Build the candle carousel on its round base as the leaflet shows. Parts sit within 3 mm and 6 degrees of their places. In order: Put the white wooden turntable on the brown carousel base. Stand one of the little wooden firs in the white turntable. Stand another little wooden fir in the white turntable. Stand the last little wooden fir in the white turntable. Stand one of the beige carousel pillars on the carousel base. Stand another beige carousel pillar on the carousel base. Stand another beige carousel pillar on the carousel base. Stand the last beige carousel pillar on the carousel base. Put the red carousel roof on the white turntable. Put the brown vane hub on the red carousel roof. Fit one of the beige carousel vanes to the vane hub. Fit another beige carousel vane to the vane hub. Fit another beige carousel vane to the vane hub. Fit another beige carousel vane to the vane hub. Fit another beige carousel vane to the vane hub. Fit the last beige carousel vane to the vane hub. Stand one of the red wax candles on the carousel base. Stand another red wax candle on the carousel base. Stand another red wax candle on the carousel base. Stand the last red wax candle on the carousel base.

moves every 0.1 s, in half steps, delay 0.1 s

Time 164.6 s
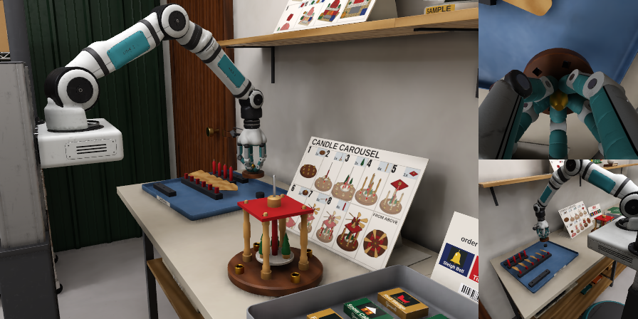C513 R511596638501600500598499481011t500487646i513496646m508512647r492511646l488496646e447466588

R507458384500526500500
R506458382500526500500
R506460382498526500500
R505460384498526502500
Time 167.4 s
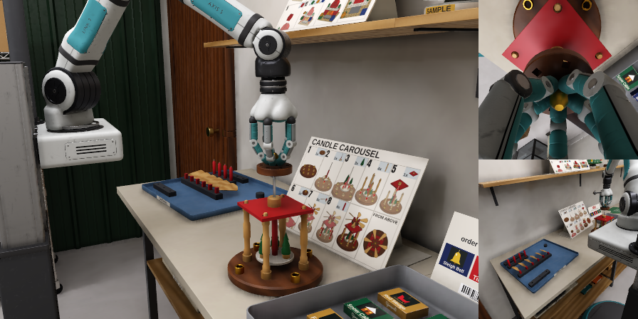C513 R519556496501600499528499404011t500487646i513496646m508511647r492511646l487496645e435444528

R496498501
R496498503
R496498503
hold
hold
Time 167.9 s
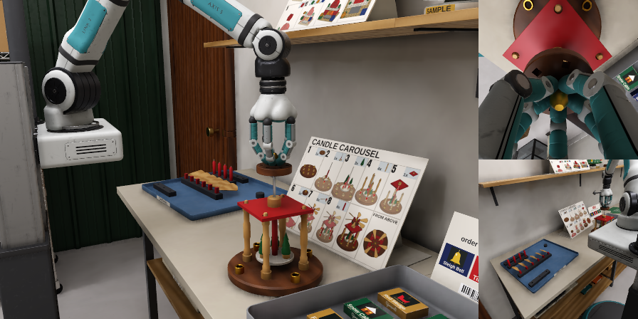C513 R519556497501600499528499404011t500487646i513496646m508511647r492511646l487496645e435444528

R496500501502504498500
R496502499501506496500
R494504499
R496506501
R498510500
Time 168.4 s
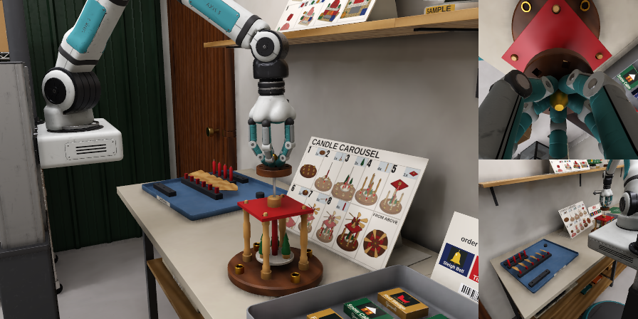C513 R519557496502600499525499403011t500487646i513496646m508511647r492511646l487496645e435443528

R498516500
R496522501
R498524500
R498520500
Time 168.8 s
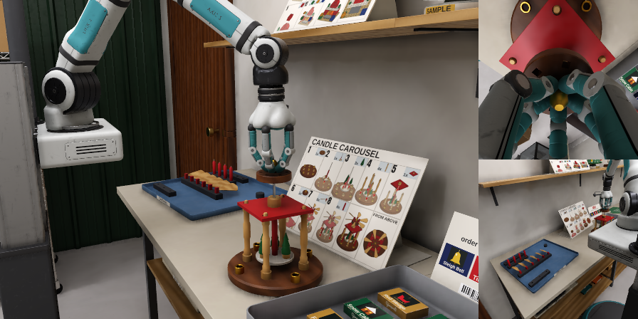C513 R519562496502600499525499403011t500487646i513496646m508511647r492511646l487496645e437445527

R496516501
R496508501i473511479m486473478r515477481
hold
hold
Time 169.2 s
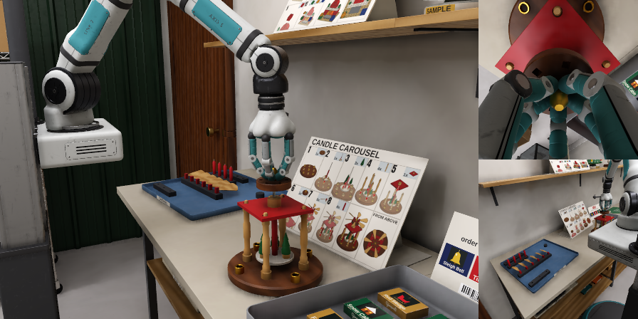C513 R519565496502600499525499403011t500487646i513496646m508511647r492511646l487496645e438446527

Rt500516490i479509485m488479484r512482486l518509487
Rt500505497i492503496m496492496r504493496l507503496
Rt500499500i500499500m500500501r499500500l499500500
Rm500500499
Ri500500499m500500499r500500499
Rt500500499i500500499m500500499r500500499l500500499
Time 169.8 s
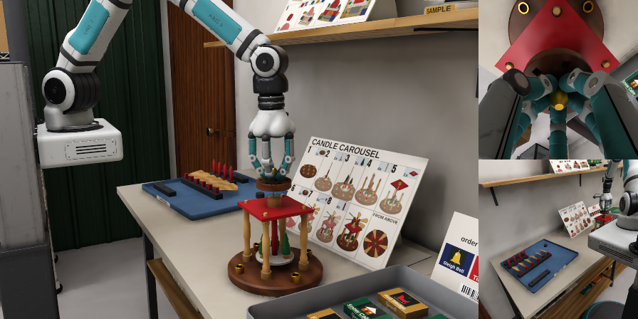C513 R519565496502600499525499403015t500485647i515495647m509513647r491512647l485495646e438446527

Rt500497499i503500499m502502499r499502499l498500499
Rt500493500i507498500m504505500r496506500l493498500
Rt500489500i510497499m506508499r494508500l490497500
Rt500493501i507498500m504506500r495506501l493497501
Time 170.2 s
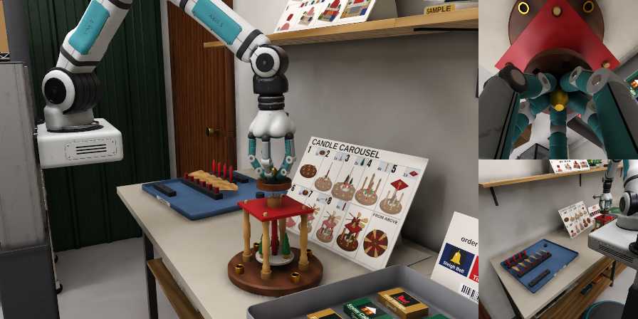C513 R519565496502600499525499403023t500480646i519494646m511516647r489516646l482494646e438446527

Rr498503501
Rm501501501
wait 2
R498494500
R498472500
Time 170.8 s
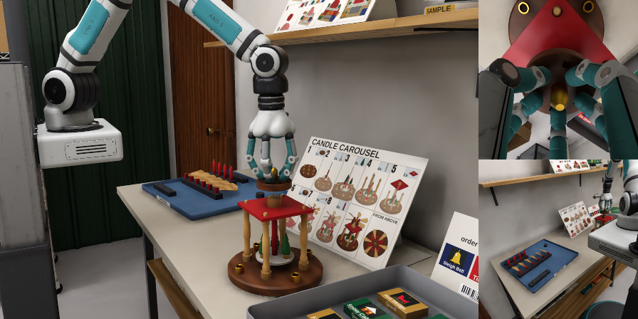C513 R519565496502600499525499403035t500475647i524493646m515521647r486520647l477492646e438446527

R496450503500498500500
R492442513500488500500
R490448528498474500500
R484476547498454502500
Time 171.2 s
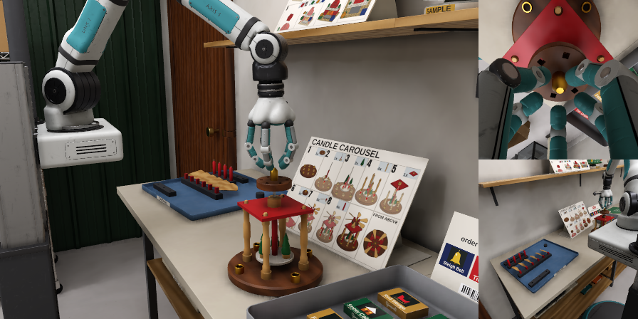C513 R518555498502600499532498405034t500475647i524493646m515521647r486520647l477492646e432441530

R478506563499438504500
R477522572498432502500
R477524572498430502500
R477522570500430502500
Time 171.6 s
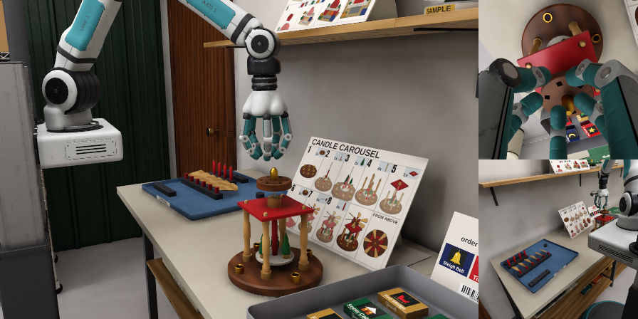C513 R514557512501600498571498430034t500475647i524493646m515521647r486520647l477492646e430439535

R477522570500430502500
R477522572501432504500
R477520572501432504500
R477522570500430502500
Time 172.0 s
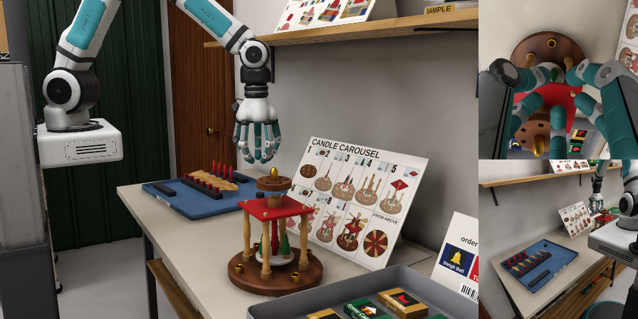C513 R509562528499600498597500475034t500475647i524493646m515521647r486520647l477492646e429438540

R477522570500430502500
R477522570501430504500
R477522570501430504500
R477522570503432504500
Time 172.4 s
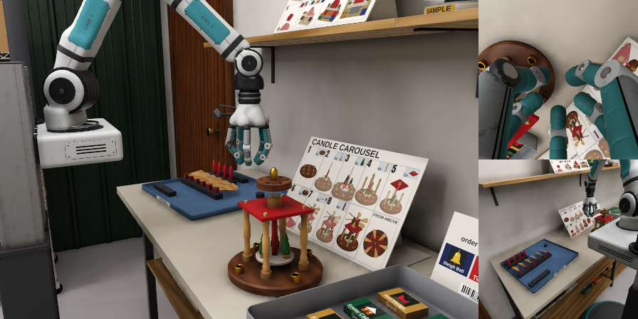C513 R505567544498600497596502529034t500475647i524493646m515521647r486520647l477492646e429438546

R477522570503432504500
R477522570502430502500
R477522570502430502500
R477522568503430504500
